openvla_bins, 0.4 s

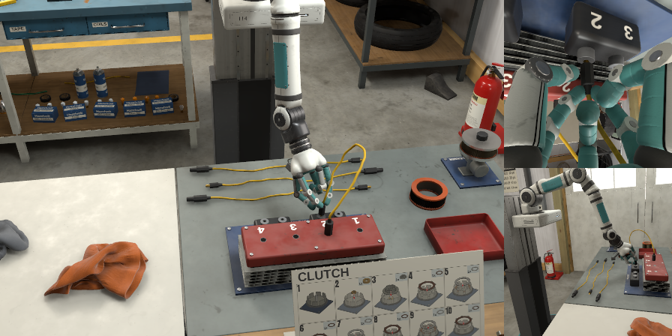R 193 93 1598, 36 93 -1, 82 -32 -48, 25, tips 0 -31 147, 26 -8 108, 7 7 147, 12 -17 93, -9 -4 147. Base. Camera 1164, 0 -79 -61

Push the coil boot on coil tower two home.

126 137 140 128 128 128 42 128 128 128 128 128 128 133 132 132 128 128 128 123 125 132 128 128 128
